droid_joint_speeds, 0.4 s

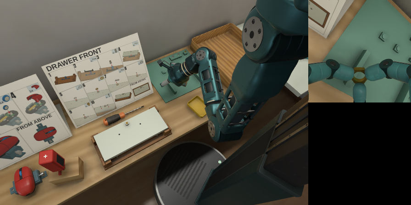R joints 47 -11 119 44 -99 62, 358 -155 94, 43 -24 -87, -34 -94 10, 18, tips 0 -18 135, 15 9 135, -15 9 135. Torso joints 720. Base. Camera 103 384 831, 28 -45 -85, -82 -57 3

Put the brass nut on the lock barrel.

[-0.78, -0.11, 0.15, 0.05, -0.08, 0.12, 0.98, 0.000, 0.000, 0.000, 0.000, 0.000, 0.000, -0.002, -0.003, 0.000, 0.000, 0.000, 0.000, 0.000]
